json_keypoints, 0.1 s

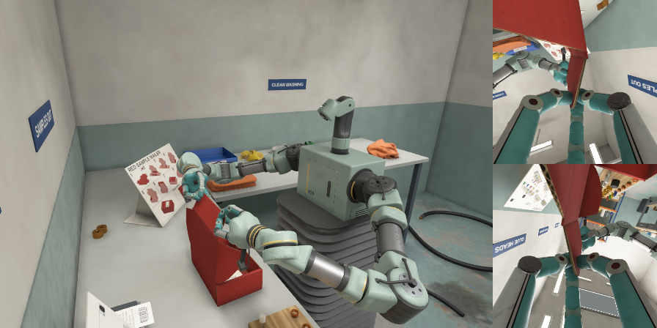R 542 -77 272, 13 98 -16, -96 16 24, 0, tips 0 -8 143, 4 7 143, -8 0 142. L 539 94 274, 17 -97 -15, 95 20 -24, 0, tips 0 7 143, 4 -8 143, -7 -1 144. Base. Camera 831 783 701, -44 -83 -33, -89 46 2
{"right": {"points": [526.7, -194.2, 290.5, 551.7, -78.4, 269.2, 532.5, -75.1, 273.9], "thumb": [0.0, -7.6, 143.0], "index": [3.8, 7.1, 143.2], "middle": [-7.9, 0.0, 142.5]}, "left": {"points": [519.0, 210.8, 292.6, 548.8, 96.0, 271.7, 529.8, 92.0, 276.5], "thumb": [0.0, 7.0, 143.3], "index": [4.1, -7.8, 143.2], "middle": [-7.3, -0.7, 143.5]}, "base": [0.0, 0.0, 0.000]}

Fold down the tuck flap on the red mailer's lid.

{"right": {"points": [528.5, -195.2, 266.5, 553.7, -77.7, 254.8, 527.9, -75.0, 256.0], "thumb": [0.0, 5.4, 134.9], "index": [-10.6, -9.7, 129.8], "middle": [13.1, -4.9, 128.5]}, "left": {"points": [522.6, 212.5, 268.8, 554.0, 96.3, 257.8, 525.1, 92.0, 259.1], "thumb": [0.0, -6.1, 135.3], "index": [-11.1, 9.8, 129.3], "middle": [15.6, 7.4, 127.5]}, "base": [0.1, -0.1, 0.000]}
